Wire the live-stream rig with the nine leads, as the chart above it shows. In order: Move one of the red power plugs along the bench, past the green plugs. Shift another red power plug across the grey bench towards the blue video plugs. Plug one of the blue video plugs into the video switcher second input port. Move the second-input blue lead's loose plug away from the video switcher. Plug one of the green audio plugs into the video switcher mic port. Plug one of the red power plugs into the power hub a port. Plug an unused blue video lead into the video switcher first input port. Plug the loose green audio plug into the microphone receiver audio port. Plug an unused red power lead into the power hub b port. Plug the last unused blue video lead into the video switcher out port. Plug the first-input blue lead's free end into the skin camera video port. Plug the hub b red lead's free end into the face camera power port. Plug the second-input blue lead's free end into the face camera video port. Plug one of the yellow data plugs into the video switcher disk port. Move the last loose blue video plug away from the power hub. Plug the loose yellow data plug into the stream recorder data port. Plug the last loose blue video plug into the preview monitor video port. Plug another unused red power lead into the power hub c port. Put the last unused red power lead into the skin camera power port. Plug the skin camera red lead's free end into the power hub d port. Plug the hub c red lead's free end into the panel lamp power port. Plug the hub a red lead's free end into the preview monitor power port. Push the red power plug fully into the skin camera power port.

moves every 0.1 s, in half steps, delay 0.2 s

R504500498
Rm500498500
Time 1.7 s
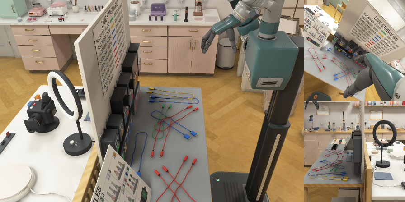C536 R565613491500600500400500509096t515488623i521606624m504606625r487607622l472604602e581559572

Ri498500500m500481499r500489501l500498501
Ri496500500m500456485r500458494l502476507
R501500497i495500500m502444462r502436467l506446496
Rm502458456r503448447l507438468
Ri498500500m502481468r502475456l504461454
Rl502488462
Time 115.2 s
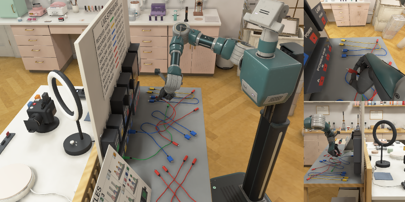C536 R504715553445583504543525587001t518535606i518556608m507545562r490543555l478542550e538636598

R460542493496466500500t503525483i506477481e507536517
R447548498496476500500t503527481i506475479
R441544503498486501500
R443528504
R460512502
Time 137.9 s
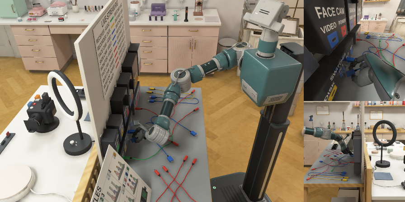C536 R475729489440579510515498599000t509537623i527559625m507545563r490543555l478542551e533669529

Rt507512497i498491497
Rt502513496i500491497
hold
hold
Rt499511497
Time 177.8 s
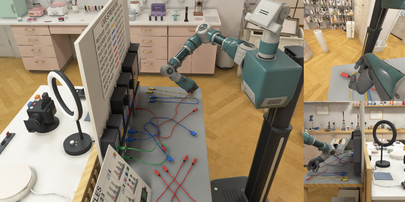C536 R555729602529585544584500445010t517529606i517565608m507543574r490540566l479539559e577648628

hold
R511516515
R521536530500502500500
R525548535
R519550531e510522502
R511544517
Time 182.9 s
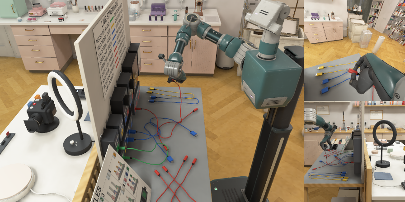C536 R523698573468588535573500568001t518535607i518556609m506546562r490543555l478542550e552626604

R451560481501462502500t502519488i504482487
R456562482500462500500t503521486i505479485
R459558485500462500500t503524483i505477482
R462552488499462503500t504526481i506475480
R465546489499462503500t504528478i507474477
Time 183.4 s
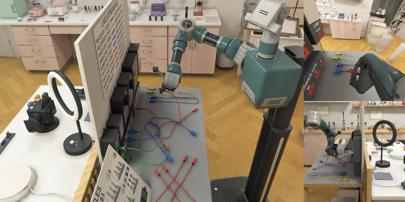C536 R509712568458588522545499589001t518535607i518556609m506546562r490543555l478542550e546631598

R464546491501462502500e498530505
R458548492501464502500t504528479e502546514
R449550497498474501500i507473477e501556513
R442546500498486501500e497552503
R443534504501494502500e492534492
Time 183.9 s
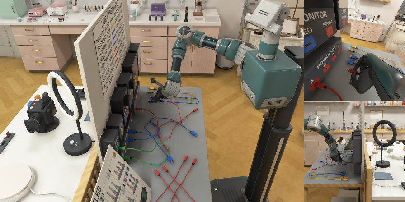C536 R497726565452587507513500599000t518536607i518557609m506546562r490543555l478542550e544639597

R453518502e489518485
R474504500e494506492
Rt504526480i507474478e500500500
Rt503522484i505477482m500500499
Rt502519487i504481486m500500498r500501498l500501499
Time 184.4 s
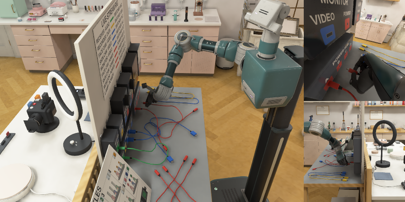C536 R485732565451587505509500600000t518536607i518557609m506546562r490543555l478542550e542646595

Rt501515491i503485490r500501499
Rt502514492m500500501
Rr500500501l500499501
hold
hold
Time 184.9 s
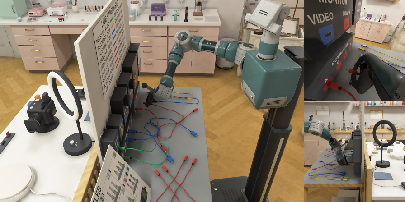C536 R485732566451587504509500600001t518535607i519556609m507546561r490544554l478543549e542646595

hold
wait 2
R486504504498500496500
R473508507
R472506505500498496500
R479502502
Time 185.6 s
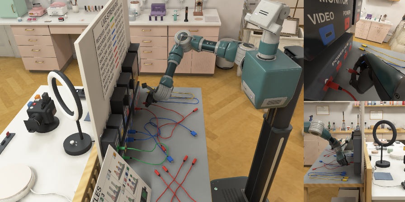C536 R484732566452587504509500600001t518535607i519556609m506546562r490544555l477542550e542646595

R485498500500500500500
R489498500
R493496499
R497492497t502516490i503484489r500499500l501500500
R496490495
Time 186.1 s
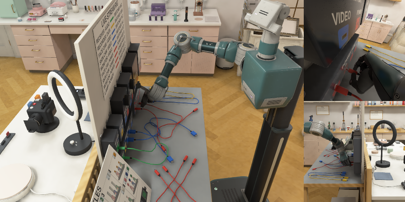C536 R478733567453588504508500600001t518535607i519556609m506546562r490544555l477542550e541647593

R496490495t503519488i504482487
R491492495500500506500t503521486i505480485
R487494495502500510500t504524484i506477483
R487494495t504526481i506475480
R491494495t505528479i507473477
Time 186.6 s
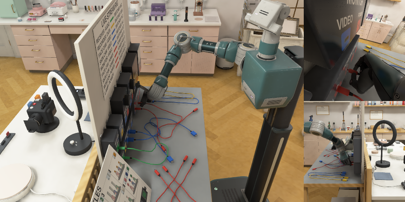C536 R478732567453588504509500600001t518535607i518556609m506546562r490543556l478542550e541647593

R493494494499498503500
Ri507473476
hold
hold
hold
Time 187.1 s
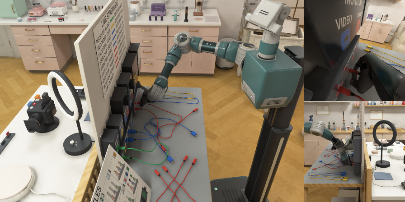C536 R477732567450587504509500600000t517537606i518557609m506546562r490543556l478542550e541647593

R489494494500500506500
R484494494500500511500
R480492493500498511500
R477492492501498508500
R479494491
R475492491
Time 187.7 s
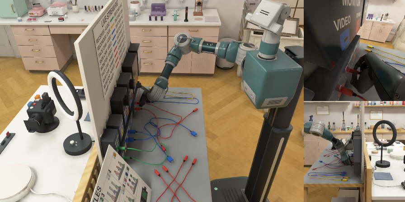C536 R475732567446584505509500600000t516538606i518559609m506546562r490543556l478542550e540648592

R475492493500498504500
Rt507524481
hold
hold
R492496497t507524482
R499498498t506519487i506474482m500499502r500500502l500499501
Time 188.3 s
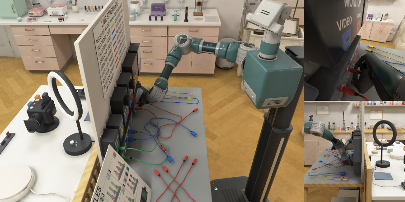C536 R474732566445583505509500600000t515539605i518560609m506546562r490543556l478542550e540649591

R502498499t504507496i503488492m500498507r500498506l501499503
R503494497t503494501i500502498m500497509r500496507l501497506
R508476494t502491503i499505499m500499508r500498507l501498505
R519456494t502490503i499506499m500500506l500499503
R541448494t500494501i499505500r500501503l500500502
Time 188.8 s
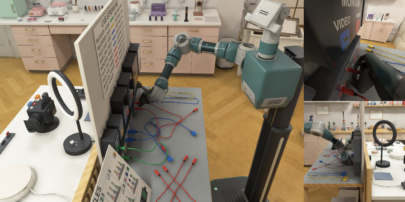C536 R475732566444583504508500600001t517536605i519561608m507543570r490540562l479540555e540648592

R559448497t500498499i500501500r500500502l500500502
R567456509t500501499e525472535
R566468524l500500502
R557482537
R542494543
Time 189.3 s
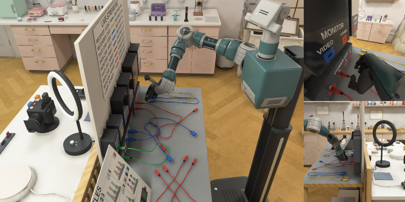C536 R485720567444583504508500600011t518529607i518565608m507543574r490540566l479539558e545641600

R522498528
hold
R501498497
hold
hold
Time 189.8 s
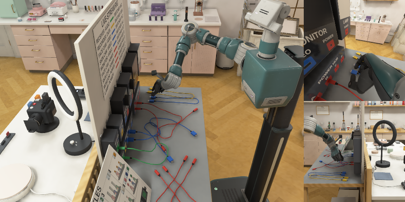C536 R494718575444583504508500600010t518529606i518565608m507543574r490540566l478539559e552639609

Rt500497504i499504506
Rt500486514i497516515
Rt500472517i497531516
Rt499465512i499534509
Rt499472503
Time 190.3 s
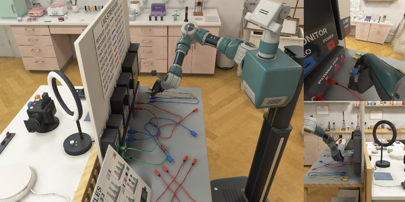C536 R494718575444583504508500600023t518522616i515575619m507543574r490540566l478539559e552639609

Rt497484499i501510498
hold
hold
hold
R514478496t500508501i500497500
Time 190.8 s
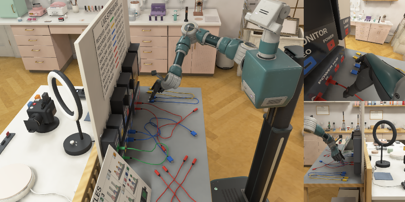C536 R494718575444583504508500600070t515488623i515602625m507543574r490540566l478539559e552639609

R526456496t500512501i499491500
R548446495t500513501i500490500
R559456497t500513500
R549496514501500502500t500513500i500493499
R528540530502502506500t500513500i500489500
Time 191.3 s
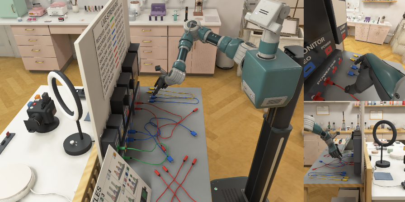C536 R501710574444583504508500600052t515500624i515591626m507543574r490540566l478539559e556637612

R509562537502502506500t500512500i500488500
R496562532500500506500t500511500i500488500
R494552526t500509500i500488500e512534512
R496540521t500508500i500495500
R498520512501500502500t500501500i500495500
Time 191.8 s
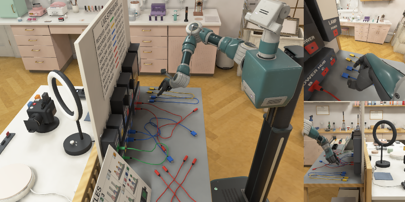C536 R505719581441581505509500600028t515517624i515577626m507543574r490540566l478539559e560642616

Rt500502500i500497500
Rt501504499i501493499
Rt502519495i503480494m500500498r500501498l501500498
R499502498t500502500i500497500m499500500r500501500l501500500
R487518499t499497501i498506501r500500501
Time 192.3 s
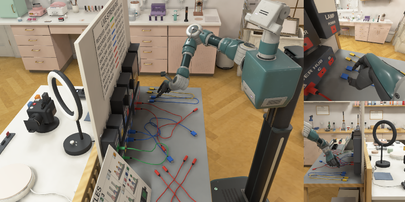C536 R504725584440580505509500600015t515525624i516566625m507543574r490540566l478539559e561645617

R472536501i498512503m500500501l500500501
R468548500i499506501
R472550501
R485544500e488532488
R497532499e499530498
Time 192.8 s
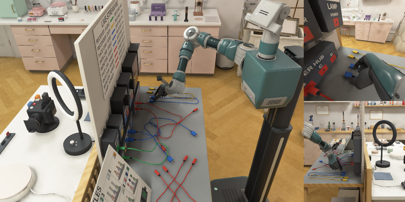C536 R498733585440580505509500600015t515526624i515568626m506543574r490540566l479539559e557648614

R504516498e503520501
R504506498
hold
hold
R503502501t499504500i500495500
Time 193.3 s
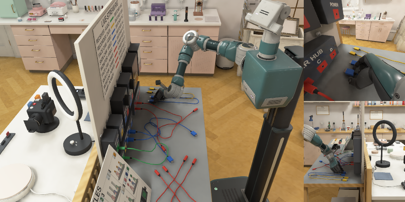C536 R497738585440580505509500600015t516526624i515568626m506543574r490540566l479539559e556654613

R502500504
Ri500494500
R502500499t499504500i500494500
Rt499504500i500494500
Ri501493499
Rt500504499i501493498r500500499
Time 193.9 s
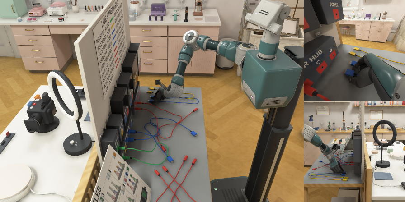C536 R497738585440580505509500600009t516530624i516563626m506543574r490540566l479539559e556653613

Rt500513496i502485494m500500498r500500497l500500498
Rt501522492i504477490m500500497
Rt501524491i504476490m500500497r500500497l501500497
R504498498m500500497r500500497
R504494498i500476490m500500497r500500497l501501497
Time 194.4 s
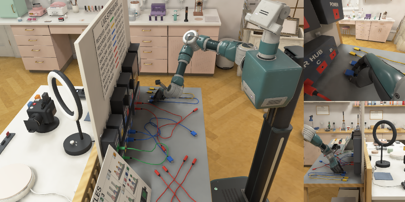C536 R497738585440580505509500600006t516531624i519560626m506543572r490540564l479539558e556653613

R502490499t502519493i500479491m500500497r500500497
R501482497t503512496i499486495m500500497r500500497l500500498
R503464497t504510497i500488496m500500497r500500497l500500498
R502444495m500500497l500500498
R502424480t502511497i502489497m500500497r499501498l500501498
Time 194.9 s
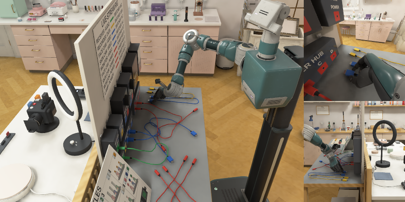C536 R497737585440580505508500600006t515531624i516560626m506543568r491540560l479540554e557653614

R501412461
R500410442t500512497i502488496m500501498
R500414433t500515496i502485495r500501499l500501499
R501416428t501517495i503483494e468462466
R502416428t501520494i503481493r500501499
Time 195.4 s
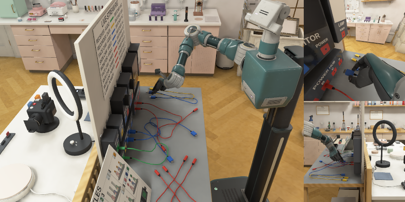C536 R497715576440580505508500600007t517531624i516560626m507544564r490541557l479541552e557645614

R501416428499500503500t502522492i504478491r500502499
R501420428t502524491i504476490e470442450
R500426422t501520493i503479492e468418433
R501442415t501517494i502481493m500501499e468414418
R501490415t501510497i502488496e462456414
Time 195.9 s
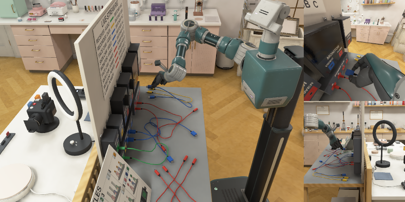C536 R497693558439579505509500600006t517531624i515560626m507545563r490543556l478541551e549634603

R501540415e455492408
R500572422500500500500t501512497e454516404
R500580426t501511497i502489496e458532409
R503582429e463552422
R503582429e469562424
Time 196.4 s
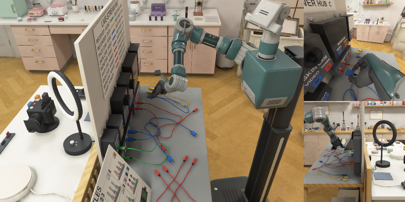C536 R496699536439579506509500600007t517530624i515560626m507546562r490543556l478541551e538624579

R499582431t500511497
R493582436
R473574457t501512496i502488496e489568453
R455560480501500502500t501515495i502485495e495556472
R446538496t502517494i503483494
